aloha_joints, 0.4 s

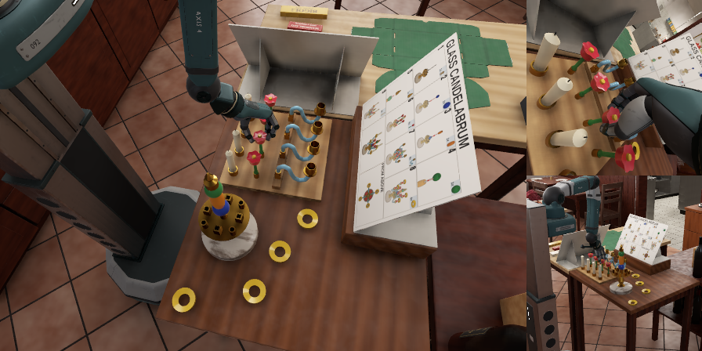R joints -18 78 112 -47 -16, 472 143 112, 9 -15 -98, 85 52 0, 28, tips 15 23 125, 21 66 126, 4 66 126. Torso joints 936. Base. Camera 626 -380 799, -15 50 -86, 98 21 -5
[-0.322, 1.354, 1.946, -0.824, -0.287, 0.29, 0.015, 0.023, 0.125, 0.021, 0.066, 0.126, 0.004, 0.066, 0.126, 0.936, 0.000, 0.000, 0.000]

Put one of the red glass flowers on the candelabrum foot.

[-0.323, 1.354, 1.947, -0.824, -0.286, 0.12, 0.016, 0.035, 0.122, 0.021, 0.060, 0.124, 0.005, 0.063, 0.124, 0.936, 0.000, 0.000, 0.000]
